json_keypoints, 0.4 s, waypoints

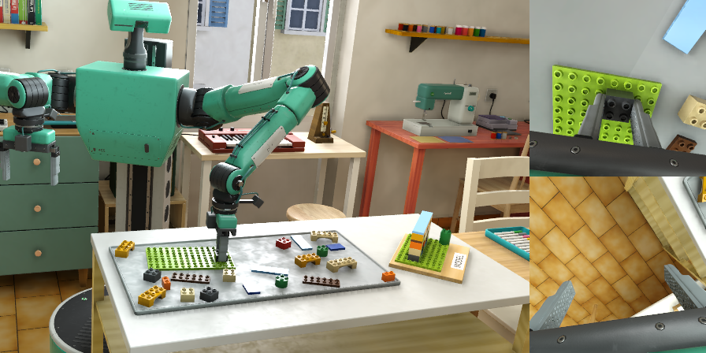R 633 -88 999, 0 1 -100, 0 100 1, 110. L 529 383 812, 1 -1 -100, 95 31 0, 31. Base. Camera 2074 569 1514, -95 -6 -29, -9 99 9
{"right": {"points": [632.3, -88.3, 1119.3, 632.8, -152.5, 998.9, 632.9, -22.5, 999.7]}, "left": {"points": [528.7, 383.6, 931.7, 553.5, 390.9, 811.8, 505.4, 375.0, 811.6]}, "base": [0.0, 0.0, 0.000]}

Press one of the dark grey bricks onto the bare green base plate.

{"right": {"points": [633.6, -86.4, 1119.6, 633.4, -151.6, 999.6, 633.4, -21.6, 999.5]}, "left": {"points": [527.1, 383.1, 930.4, 559.7, 393.1, 810.7, 497.1, 373.0, 810.0]}, "base": [0.0, -0.3, -0.001]}
